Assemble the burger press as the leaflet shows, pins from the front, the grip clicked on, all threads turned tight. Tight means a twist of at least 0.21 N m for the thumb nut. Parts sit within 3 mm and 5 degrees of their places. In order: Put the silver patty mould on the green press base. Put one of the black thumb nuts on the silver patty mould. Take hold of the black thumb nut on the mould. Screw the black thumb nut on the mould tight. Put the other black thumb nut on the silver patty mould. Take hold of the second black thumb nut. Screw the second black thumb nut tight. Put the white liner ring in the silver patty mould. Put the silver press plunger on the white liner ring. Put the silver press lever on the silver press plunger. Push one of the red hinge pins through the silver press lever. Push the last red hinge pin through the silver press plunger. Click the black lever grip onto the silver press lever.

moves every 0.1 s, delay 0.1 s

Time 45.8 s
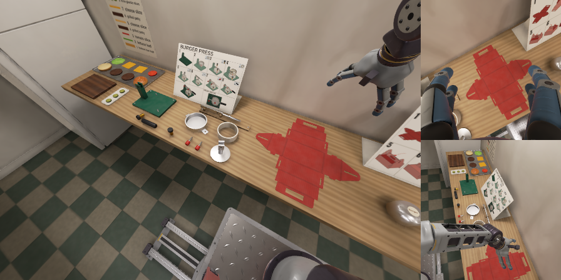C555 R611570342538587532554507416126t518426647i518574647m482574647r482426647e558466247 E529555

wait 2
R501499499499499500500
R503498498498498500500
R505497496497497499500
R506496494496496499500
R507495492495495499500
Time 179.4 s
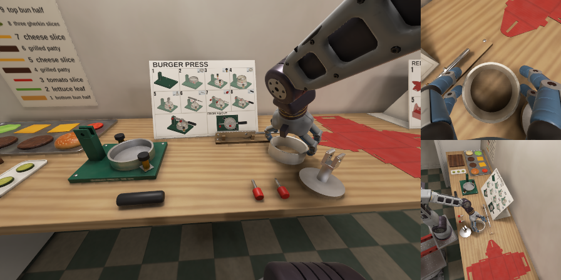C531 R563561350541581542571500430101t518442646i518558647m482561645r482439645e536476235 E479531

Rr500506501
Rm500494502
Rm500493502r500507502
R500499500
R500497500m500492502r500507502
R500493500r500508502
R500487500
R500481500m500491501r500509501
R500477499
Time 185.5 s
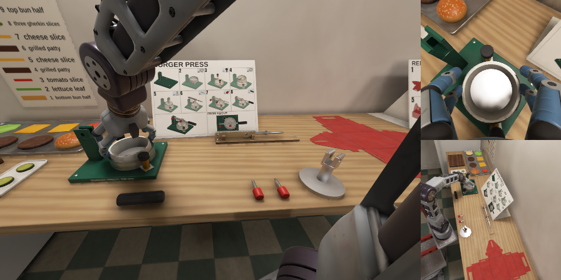C531 R438557342460581543573500568101t518441646i518558647m482559646r482440646e535473262 E479531

R500501500r500524501
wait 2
Rt500496500i500504500m500481502r500520502
Rt500493500i500508500m500485503r500516503
Rt500490500i500510500m500489504r500512505
Rm500491504r500510505
Rm500492504r500508504
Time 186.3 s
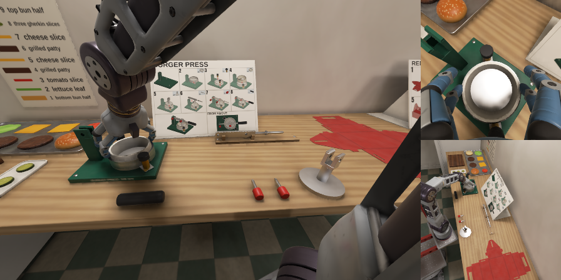C531 R438557342460581543573500568119t518433646i518567647m482560648r482440648e535473262 E479531

Rm500494503r500507503
Rm500495502r500505502
Rm500497501r500503501
Rm500498500r500502500
Rm500500499r500500499
Rm500501499r500499499
Rm500502499r500498499
Rm500503499r500496498
Rm500504499r500495498
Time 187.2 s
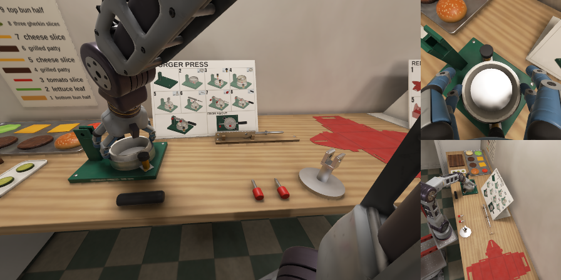C531 R438557342460581543573500568123t518431646i518569647m482563648r482438649e534473262 E479531

Rm500505499r500495498
Rm500504499r500496499
Rm500503499
hold
Rr500499500
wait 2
R500494500
R502487500
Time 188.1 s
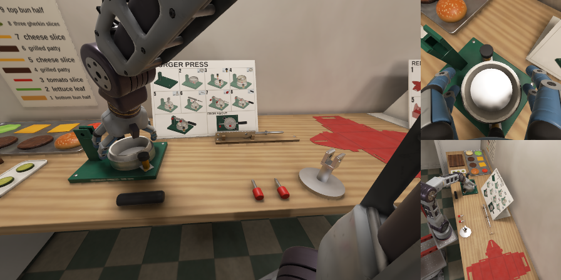C531 R438557342460581543573500568123t518431646i518569647m482569647r482431647e534473262 E479531

R510481498499504500500
R521479496499508499500
R535482493498513499500
R545489491498517499500
R551493490498519499500
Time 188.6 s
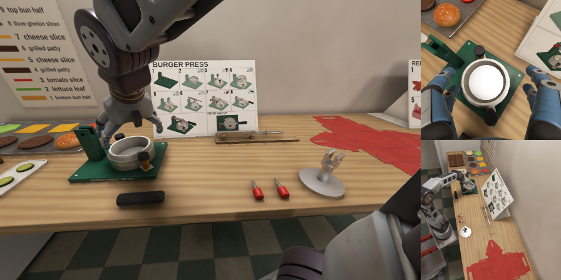C531 R446548341465582546580501560123t518431646i518569647m482569647r482431647e542473256 E479531

R553494490498520499500t500503500i500498500m500499500r500501500
R554494490498521499500t500506500i500495500m500495500r500505500
R554495490498521498500t500509500i500492500m500492500r500508500
R553495489498521498500t500510500i500490500m500490500r500510500
R553495490498522499500t500508500i500490500m500490500r500510500
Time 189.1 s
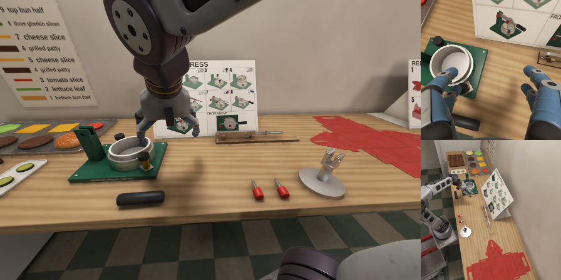C531 R474545335483584552596502528111t518437647i518564647m482564647r482436647e557477243 E479531

R554495490499522499500t500506500i500489500m500489500r500511500
R554495490499522499500t500505500i500489500m500489500r500511500
R554496490499522499500t500505500i500489500m500489500r500511500
R553496490499522499500t500506500i500489500m500489500r500511500
R553496490499522498500t500508500i500489500m500489500r500511500
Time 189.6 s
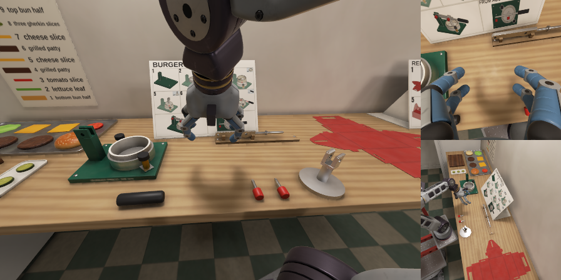C531 R503543330504585553599502490084t518448647i518548647m482548647r482452647e567482230 E479531

R553496490499522498500t500508500i500488500m500488500r500512500
R554496491500523499500t500509500i500490500m500490500r500510500
R554496491500523499500t500508500i500495500m500495500r500505500
R554497490500523498500t500509500i500497500m500497500r500504500
R553498490500523498500t500505500r500502500
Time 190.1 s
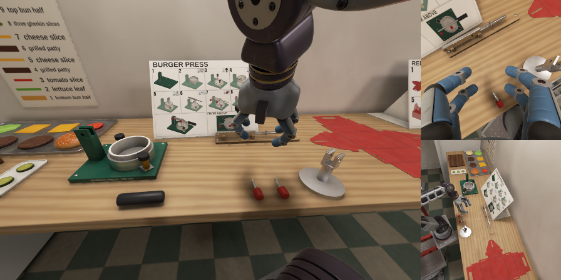C531 R531540324524585546588501452056t518461647i518533647m482533647r482467647e564488214 E479531

R554498491501523498500t500505500
R553499491501523498500t500502500i500496499m500496499r500504499
R551501491501522498500t500507499i500489498m500489498r500511498
R547504492501521498500t500502500i500500499m500500499r500499500
R537505495501516498500i500503500m500503500
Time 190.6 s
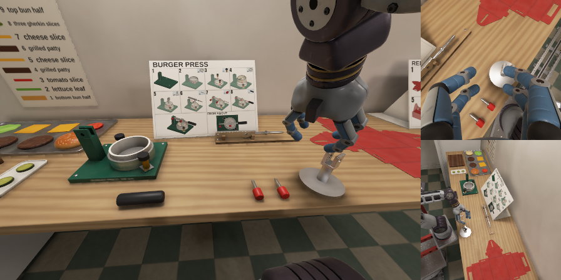C531 R559540319542584534562500422044t518468646i518528646m482528646r482473646e542490203 E479531

R524504497500510498500r500494501
R512503499500505499500i500503501
Rm500501501
hold
hold
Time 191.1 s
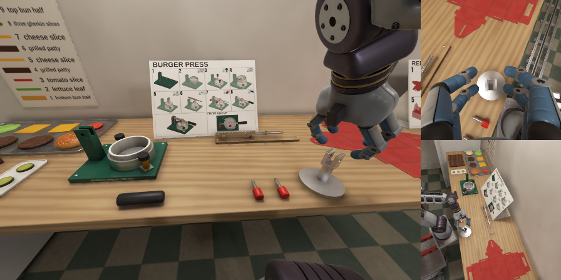C531 R570542317549583527548500412046t518469647i518531646m482531646r482469647e531488206 E479531

R500508500
R500517500500500499500
R500524500
R500525501
R500519501
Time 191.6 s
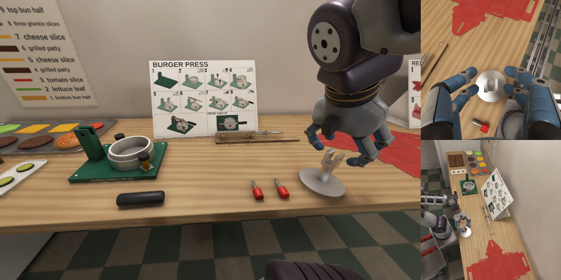C531 R570548317549583526548499412046t518469647i518531647m482531647r482469647e532488206 E479531

R500512500
hold
hold
hold
hold
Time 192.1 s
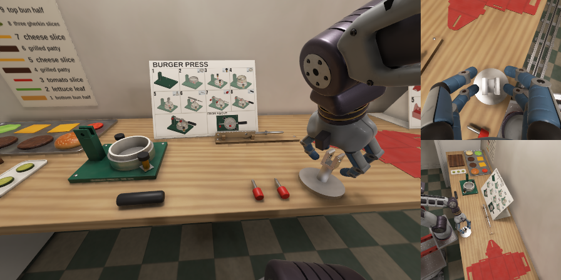C531 R570553317549583526548500412046t518469647i518531647m482531647r482469647e532488207 E479531

Rt500502500i500498500m500498500r500502500
Rt500505500i500495500m500494500r500506500
Rt500508500i500492500m500491500r500509500
Rt500510500i500489500m500489500r500511500
Rt500511500i500488500m500489500r500511500
Rt500505500i500495500m500494500r500506500
Rt500505500i500495500m500499500r500501500
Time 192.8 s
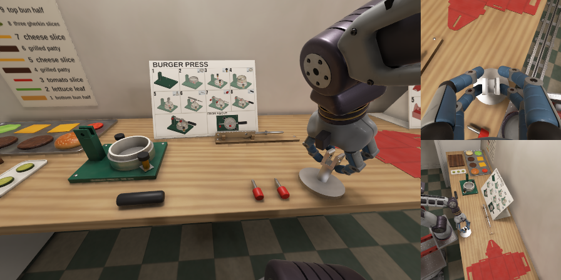C531 R570553317549583527548500412020t518483647i518519647m482520648r482480647e532488207 E479531

Rt500502499i500496499m500494498r500506498
Rt500508497i500487495m500484494r500515494
Rt500513494i500480491m500475490r500525490
Rt500514494i500480490m500472488r500527488
Rt500508496i500489495m500474489r500525489
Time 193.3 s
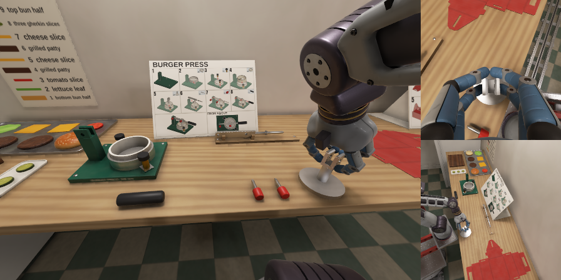C531 R571553317549583526548500412000t519492643i518504642m482519647r482482647e532488207 E479531

Rt500505497i500494497m500476490r500522490
Rt499500500i500501501m500484494r500515495
Ri500502501m500485495r500514495
hold
Rt500501500r500514495
R500499500m500485495
R500496500m500486495r500513496
R500490500t500500499i500501500
R500483500
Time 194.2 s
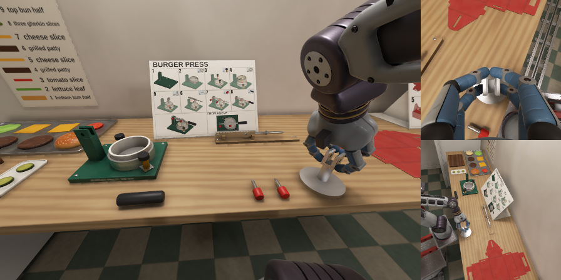C531 R571552317549583526548500412000t518491644i518506643m482519647r482481647e532488207 E479531

R500478500t500501500m500485495r500514495
R500474500t500504499i500496498m500481493r500518493
R500479499t500506497i500492496m500477490r500522490
R500485499t500504498i500493497m500479491r500521491
Rt500502499i500496499m500481492r500519492
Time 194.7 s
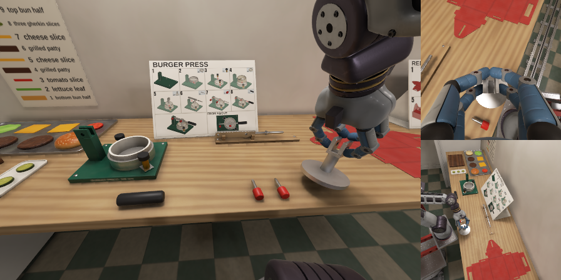C531 R571542317549583527548500412000t518493643i518505642m482519647r482481647e532488206 E479531

Ri500497499r500518493
Rm500481493
Rt500501499i500498499m500482493
Rr500517493
Rm500483493
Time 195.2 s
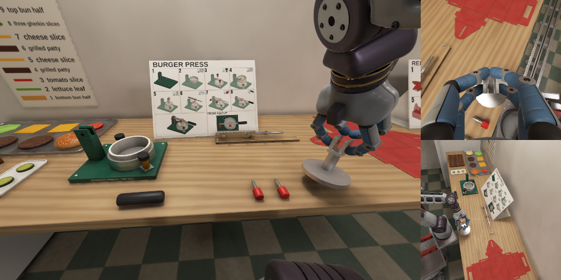C531 R571541317550583527548500412000t518492643i518505642m482519647r482481647e532488206 E479531

Rt500496502i500506502m500491497r500509497
Rt500495502i500508503m500493498r500506498
Rt500498501i500504501m500489496r500510496
Rt500505498i500493497m500481493r500518493
Rt500512495i500484492m500474488r500526488
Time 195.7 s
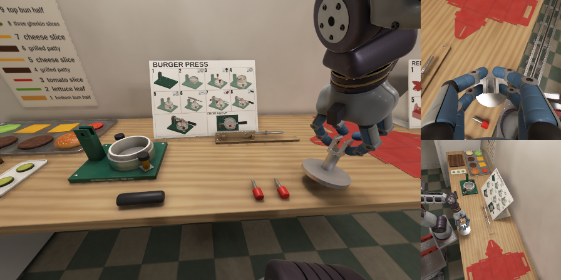C531 R571541317550583527548500412006t518488645i518510644m482519647r482481647e532488206 E479531

Ri500485493m500473487r500527488
R499499500t500504498i500494498m500478491r500522491
R496499501500497500500t500497501i500504502m500489496r500512496
R491498501500494500500t500493502i500509503m500494498r500507498
R483497501500490500500i500509503r500507498
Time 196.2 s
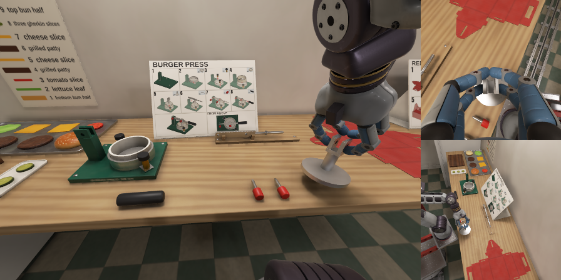C531 R570541317549583528550499414000t518491644i518506642m482519647r482481647e532489205 E479531

R475496502499486499500t501500500i500501500m500487495r500513496
R467495504499481499500t500509496i500488495m500478491r500522491
R462494504499477499500t500516492i500477488m500468484r500532484
R458493505499475498500m500468484r500532484
R456493505499473498500t500507497i500490495m500472488r500527488
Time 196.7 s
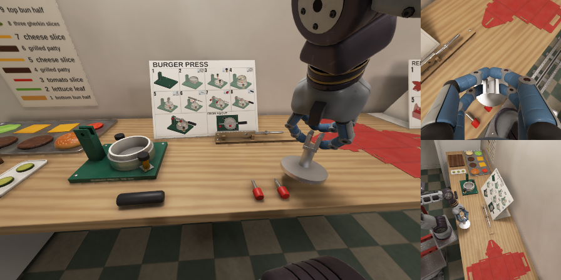C531 R554539319540582541575497433000t518493642i518504641m482519647r482482647e548492201 E479531

R455494505499473499500t500499500i500499500m500482493r500517493
R455494505500473499500t500493503i500510504m500492498r500507498
R455494506500473498500t500492503i500511504m500493498r500506498
R455493506500473498500t500497502i500505502m500489497r500510497
R455493506500473499500t500507497i500491496m500479492r500520492
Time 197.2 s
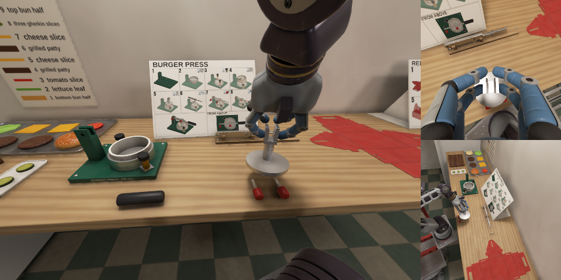C531 R530536323520581555597493476010t518486645i518512645m482519647r482480647e570493209 E479531

R455494506500473499500t500516493i500479489m500470485r500530486
R456494506501472499500t500514493i500480489m500469484r500532485
R456494506501472498500t500506497i500491496m500474488r500527488
R455494506501473499500t500499500i500501500m500484493r500517493
R455494506501473499500t500492503i500510504m500494498r500507498
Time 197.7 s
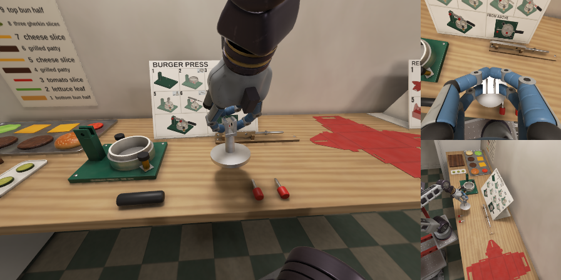C531 R506533326494580560596489524000t518493643i518504641m482518647r482481647e575489219 E479531

R455494507501473499500t500492503i500510504
R455494507502472499500t500497501i500505502m500490497r500511497
R455494507502472500500t500507497i500490496m500480492r500520492
R456495507502473500500t500516492i500478489m500470485r500531485
R456495508502473500500t500516492i500478488m500467483r500534483
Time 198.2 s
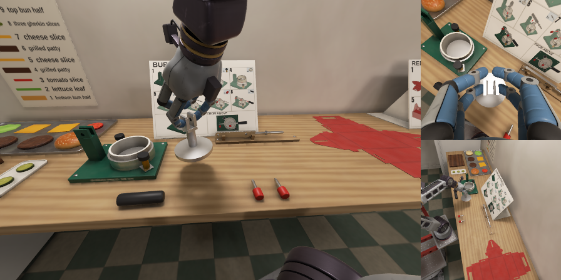C531 R482530329468579553574486566000t518491643i518507642m482517647r482482647e569484227 E479531

R455495508502473500500t500508496i500489494m500473487r500528487
R455495508502472500500t500501500i500499500m500482493r500518493
R455496508502472500500t500493503i500508504m500493498r500508498
R455497509503473501500t500491503i500511504m500496499r500505499
R456499509503474501500t500493502m500495498
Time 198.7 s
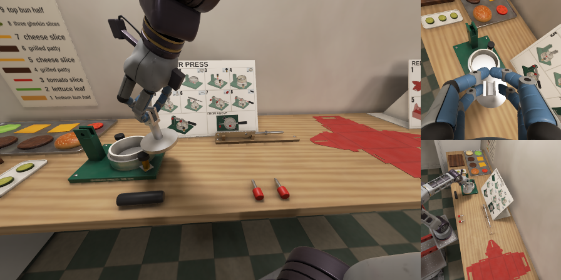C531 R458528332448578534534482592003t518489644i518508643m482517647r482482647e556477239 E479531

R460502508502476501500t500503499i500497499m500486495r500514495
R466505507501479501500t500512495i500484493m500476490r500524490
R474507506501484501500t500520490i500473485m500466481r500534481
R481507504501488501500t500514492i500480488m500467482r500533482
R490505502501493501500t500507497i500490495m500473487r500527487
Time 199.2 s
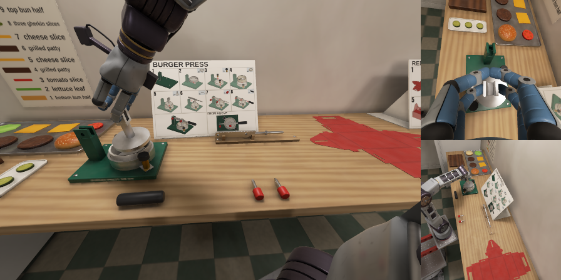C531 R440531335438577515499480598000t518493642i518504641m482516646r482483646e542473254 E479531

R496504501t500500501i500499500m500483493r500518493
Rt500493503i500509504m500493498r500508498
R500501500t500492502i500512504m500496498r500505498
Rt500496501i500506502m500491497r500509497
Rt500505498i500493497m500482493r500517493
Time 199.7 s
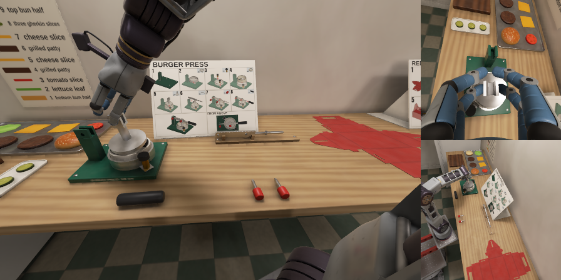C531 R438533336437576513495479598010t518486645i518512644m482518647r482482647e540473257 E479531

Rt500515494i500480490m500472487r500527487
Rt500518491i500475486m500465481r500535481
R500499500501500500500t500511494i500485491m500469483r500531484
R501497500502500501500t500503498i500495497m500479490r500522490
R501498500503500501500t500496502i500505503m500489496r500512496
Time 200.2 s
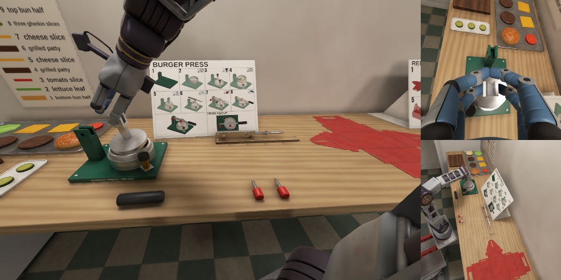C531 R438532336436576514495478598000t518493642i518504641m482516646r482483646e540473257 E479531

R501501500t500491504i500512505m500496499r500505499
R500503499t500492502
R501502497t500500499i500501500m500488496r500512496
R501502496t500510496i500487494m500479491r500521491
R500504497t500517492i500476487m500469483r500531484
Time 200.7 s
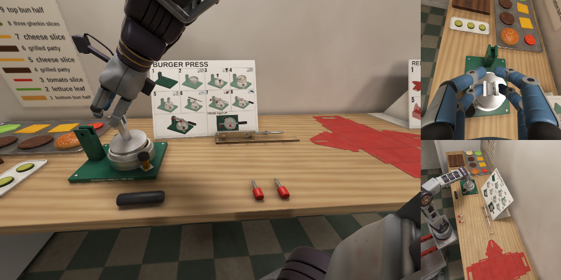C531 R438533335436575515495476597009t518487644i518512644m482517647r482482647e541473256 E479531

R500507499t500516492i500477486m500466480r500535481
R500510500t500510495i500486492m500469484r500531484
R500511503498500500500t500503499i500495498m500479491r500522491
R500511507494500499500t500496502i500505503m500489496r500512496
R500510511490500499500t500491504i500512505m500496499r500505499
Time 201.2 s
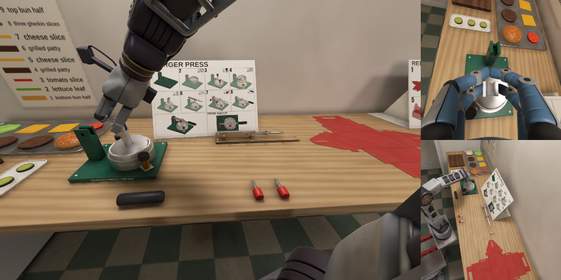C531 R438538335436576514495478598000t518492642i518504641m482516646r482482646e540473256 E479531

R500509512489500499500t500492502
R499508510490500499500t500500499i500501500m500488496r500512496
R499507508492500500500t500510495i500486493m500478490r500522490
R500506505494500500500t500518492i500475486m500468483r500532483
R501504503t500517492i500476486m500464480r500536480
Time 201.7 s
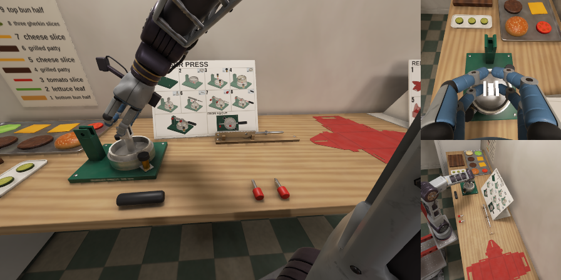C531 R437543340437577500495496600000t518492642i518505641m482517647r482483646e533473265 E479531

R500502501t500511494i500484491m500467482r500533482
R500501500t500504498i500493497m500476489r500524489
Rt500497501i500503502m500486494r500514495
Rt500490504i500512505m500496499r500504499
hold
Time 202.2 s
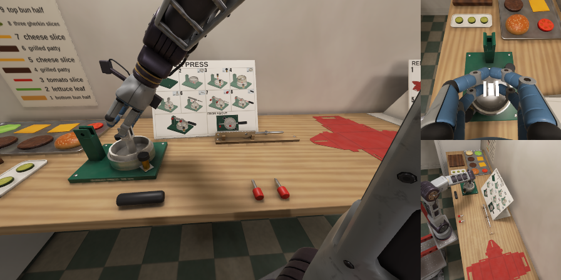C531 R438544340437577499495497600000t518491643i518505641m482517647r482483646e532473266 E479531

Ri500509503m500495498
Rt500494501i500508502m500500499r500500499
Rt500490501i500512501m500506499r500493500
Rt500489501i500513501m500509500r500490500
Rm500509500
